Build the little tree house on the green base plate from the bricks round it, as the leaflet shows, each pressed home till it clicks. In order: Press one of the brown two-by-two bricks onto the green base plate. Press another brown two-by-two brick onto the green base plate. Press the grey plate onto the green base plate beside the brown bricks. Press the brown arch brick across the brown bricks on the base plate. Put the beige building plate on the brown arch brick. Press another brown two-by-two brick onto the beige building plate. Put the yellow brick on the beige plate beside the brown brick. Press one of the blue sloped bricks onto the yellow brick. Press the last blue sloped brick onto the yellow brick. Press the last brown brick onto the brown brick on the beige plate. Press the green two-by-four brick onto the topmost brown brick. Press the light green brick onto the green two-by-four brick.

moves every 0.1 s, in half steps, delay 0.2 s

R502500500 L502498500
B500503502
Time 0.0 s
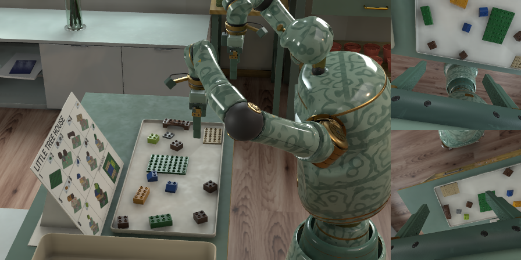C532 R538735717500600499486499401110e564697782 L509744644500600500513500599110e535701578

B501512507
R500498496 L500500496 B502524515
B503535522
B504544528
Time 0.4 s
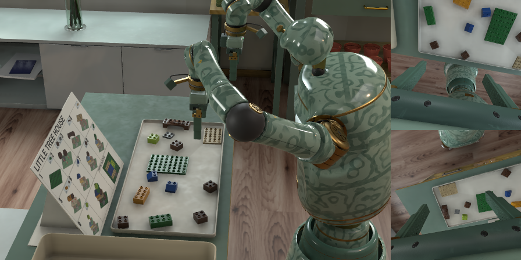C532 R536735713500600499488499401110e563698780 L509743640500600500512500599110e535700575

B505552533
B505557536
B504561538
B504562539
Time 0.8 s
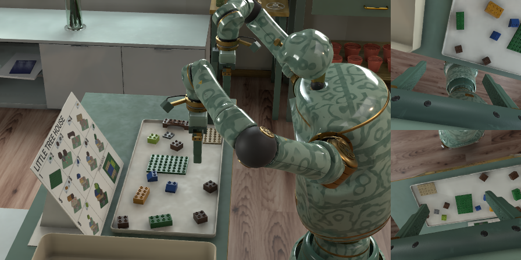C532 R527735679500600499498499400110e546697747 L508744603500600500501500600110e542701540

B505561538
B505558536
B504552533
B503544528
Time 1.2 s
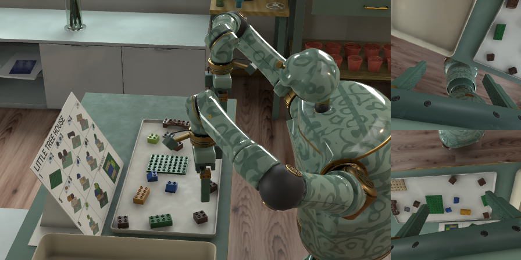C532 R522735640500600500510500400110e533697710 L512744562500600500489499599110e552701504

B503534522
B502523515
B501512508
hold
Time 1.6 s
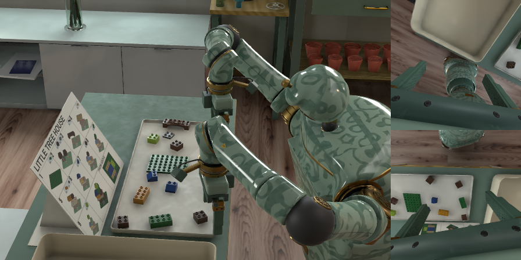C532 R521735617500600500517500401110e527697688 L517744539500600501482499598110e561701484

hold
hold
hold
R500502498500502500460
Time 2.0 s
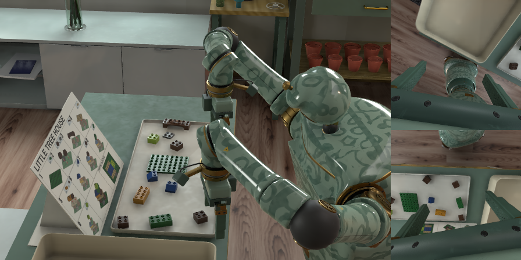C532 R521735616500600499517499401110e527697686 L517744538500600500482500598110e562701483

R496522502500514500460
R492544503500528500460
R490556501500534500475
R490558501500534500500
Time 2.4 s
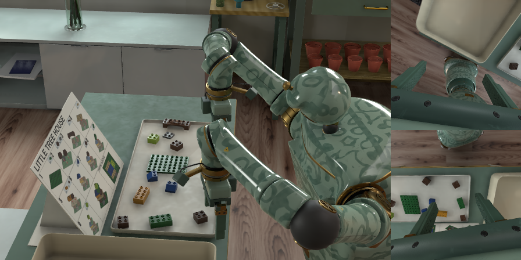C532 R521739616500600499510499400067e526699687 L517744538500600500482500598110e562701483

R490556501500534500500
R490556501500536500500
R490558501500536502500
R490558501500534502500
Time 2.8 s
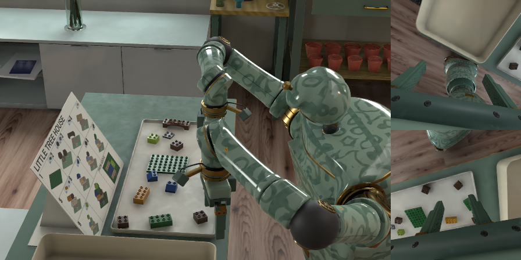C532 R518752616500600500483500401048e522706688 L517744538500600500482500598110e562701483

R490556501500534500500
R490556501500534500500
R490556501500536500500
R490556501498536500500
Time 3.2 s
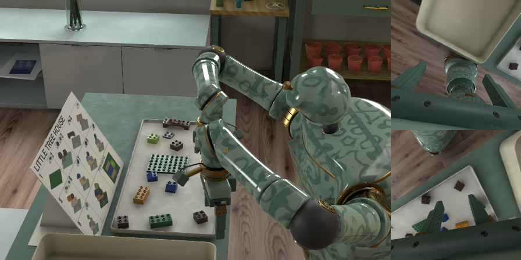C532 R516765616500600500457500410048e519713689 L517744538500600500482500598110e562701483

R490556501498534502500
R490556501500534502500
R490556501500534500500
R490556501500534500500
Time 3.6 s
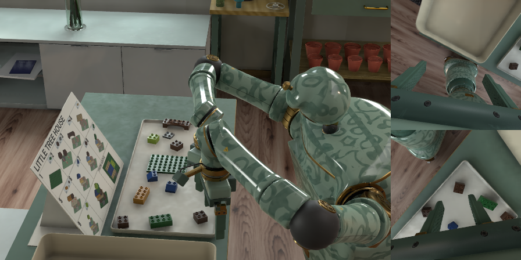C532 R513779616500600499432499426048e516723689 L517744538500600500482500598110e562701483

R492556501500536502500
R492556499500534502500
R494552499500532500500
R494546501500528500500
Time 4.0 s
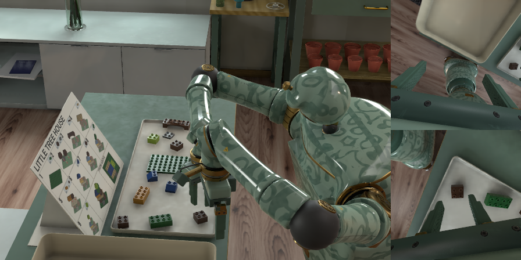C532 R511791616500600499417499444048e515729689 L517744538500600500482500598110e562701483

R498526502500516500500
hold
hold
hold
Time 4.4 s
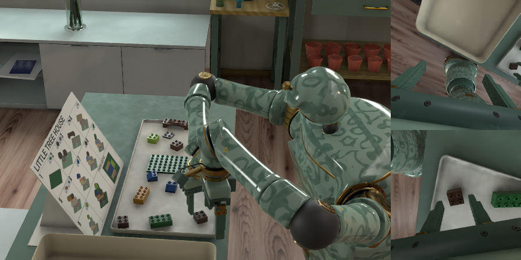C532 R510799617500600500409500459048e514736689 L517744538500600500482500598110e562701483

R500500500
R500504500
R500512502
R502520502
R502528502
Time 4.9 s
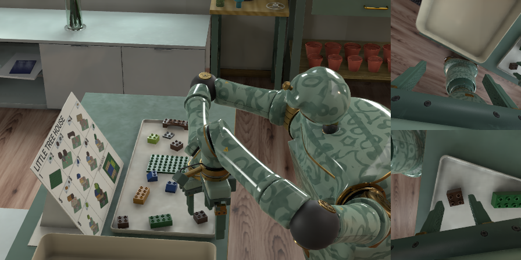C532 R510799616500600500409500459048e514736689 L517744538500600500482500598110e562701483

R502528500
R500518500
R500508500
hold
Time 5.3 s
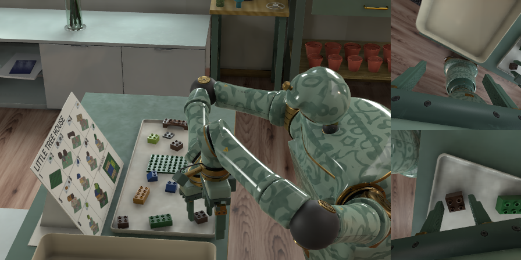C532 R510805617500600500409500458048e514739689 L517744538500600500482500598110e562701483

hold
R502498500500500502460
R502498500500500502460
R500498500500500500460
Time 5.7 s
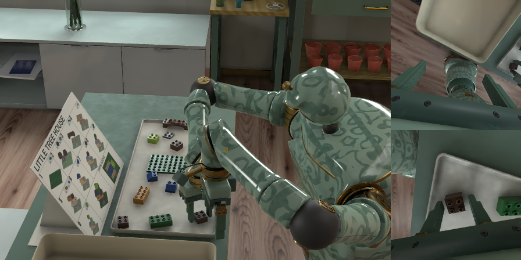C532 R510806617500600500409499459046e514740689 L517744538500600500482500598110e562701483

R500498500500500500490
R500496502500500500490
R499480510500504500490
R497462522500508500500
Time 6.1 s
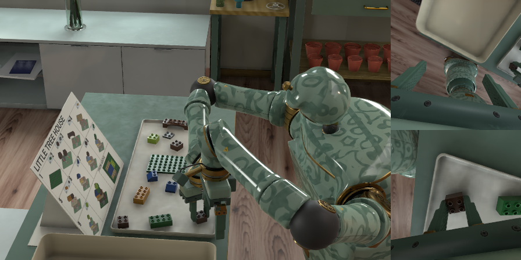C532 R510806617499600500409499459030e514740689 L517744538500600500482500598110e562701483

R490460549500514500500
R483468576500518500500
R479478590500520500500
R478486594500520500500
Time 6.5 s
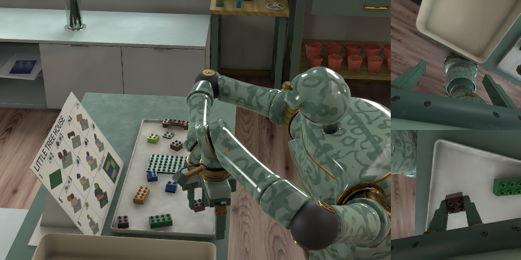C532 R507798627499600499405499468030e520736699 L517744538500600500482500598110e562701483

R478492594500520500500
R478496594500520500500
R476498594500522500500
R476500594502522500500
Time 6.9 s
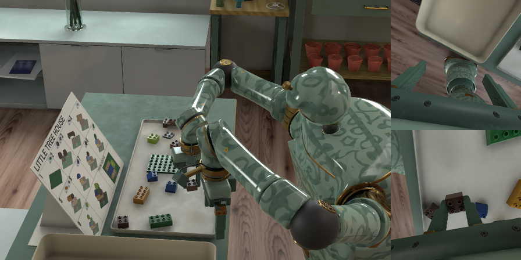C532 R503796646499600498402499481030e531735711 L517744538500600500482500598110e562701483

R476504594502520500500
R476506594500520500500
R478510594500520500500
R479514590502520500500
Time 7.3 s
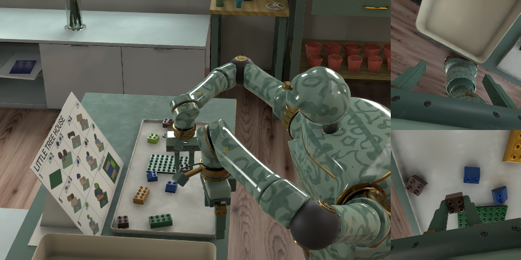C532 R497797667499600499400499497030e544737721 L517744538500600500482500598110e562701483

R481518570502516500500
R488518547500512500500
R495512524
hold
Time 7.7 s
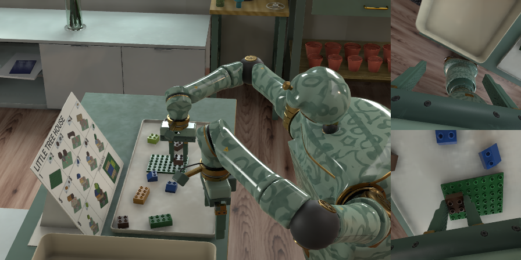C532 R493801685500600499401500511030e553739726 L517744538500600500482500598110e562701483

R500498500502500502500
R500498498
hold
hold
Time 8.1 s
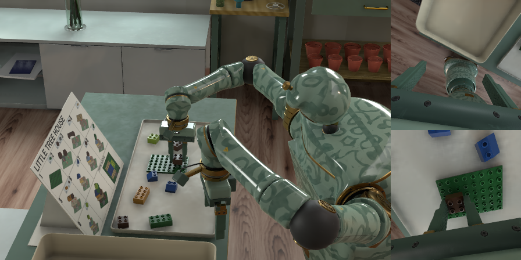C532 R492801686499600499401499512030e554739726 L517744538500600500482500598110e562701483

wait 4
R502504502
R501510506
R499510506
R502506502
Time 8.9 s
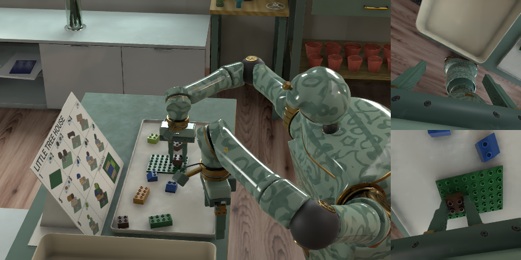C532 R492802686499600499401499512030e554739726 L517744538500600500482500598110e562701483

R504504500
R504500502
R500500502
R498500502
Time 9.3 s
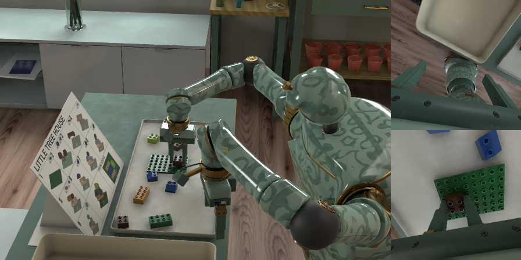C532 R493803687499600499401499512030e554739726 L517744538500600500482500598110e562701483

R498500498
R498500496
R502500496
R504500498
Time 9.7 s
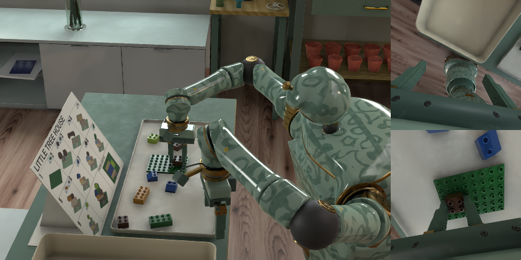C532 R492803687499600499401499512030e554739726 L517744538500600500482500598110e562701483

R504502500
R502504502
R500516502
R500526502
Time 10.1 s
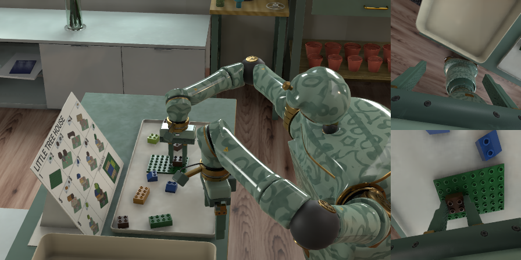C532 R492803687499600499401499512030e554740726 L517744538500600500482500598110e562701483

R500526502
hold
R502512502
R502498502
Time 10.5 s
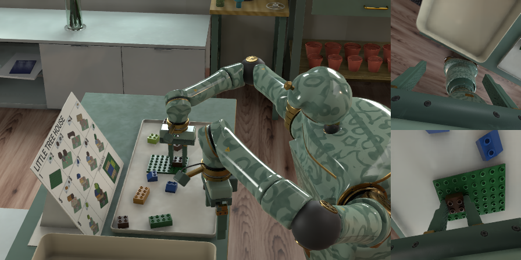C532 R492804687499600500401499512030e553740726 L518744538499600500482499598110e562701483

R502494502
hold
hold
hold
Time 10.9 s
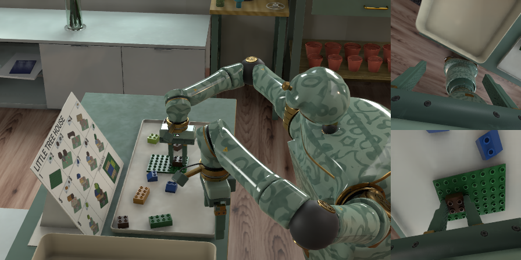C532 R492804687499600499401499512030e554740726 L517744538500600500482500598110e562701483

R500500500
R500502500500500500516
hold
hold
hold
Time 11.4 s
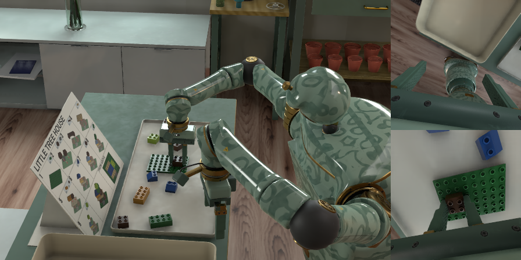C532 R492804687499600499401499512033e554740726 L517744538500600500482500598110e562701483

R502496498500502500500
R507476493500510500500
R514456484500518500500
R528456465500526500500
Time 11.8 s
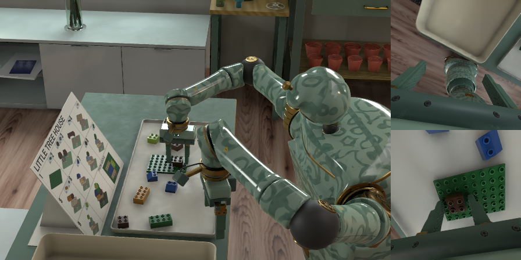C532 R493803687499600499401499513046e554740726 L517744538500600500482500598110e562701483

R542468451500532498492
R547480443500534498500
R550490440500534500500
R552496438500534498500e485492494
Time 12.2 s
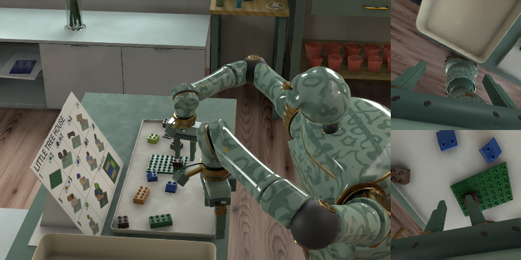C532 R499795678499600499406499534038e555739726 L517744538500600500482500598110e562701483

R550500438500534498500
R550506438500536498500
R549514442500534498500
R540520452498530500500
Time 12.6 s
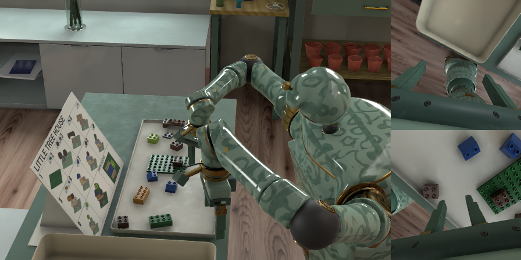C532 R512795663499600500420499560038e550737724 L517744538500600500482500598110e562701483

R529524463498524500500
R517516480500514500500
hold
hold
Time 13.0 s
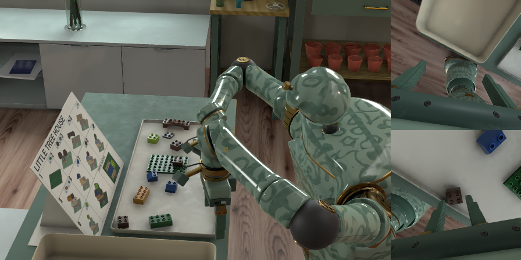C532 R518799655500600500431500573038e546738722 L517744538500600500482500598110e562701483

hold
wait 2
R500500502
hold
hold
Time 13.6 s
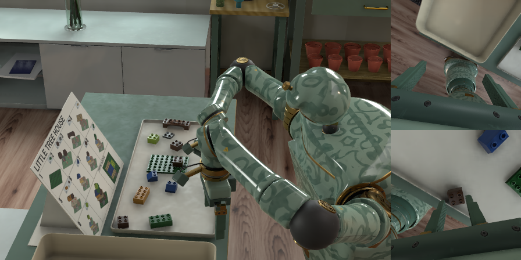C532 R518799654499600500432500573038e545739722 L517744538500600500482500598110e562701483

hold
R500500500
R500504500
R500516500
R500524500
R500520500
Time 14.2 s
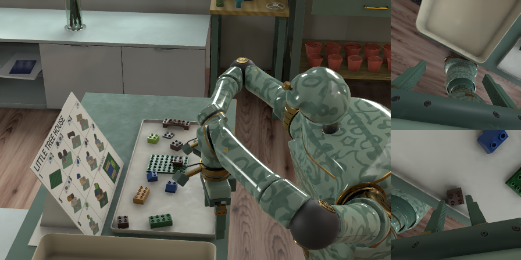C532 R518800655499600500432500573038e546739722 L517744538500600500482500598110e562701483

R502512500
hold
hold
R500500500500502500462
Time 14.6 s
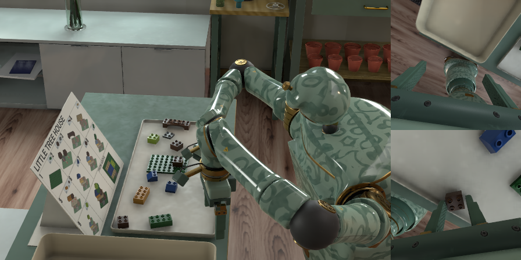C532 R518804655499600500432500573038e545740722 L517744538500600500482500598110e562701483

hold
hold
hold
R500494500500498500500
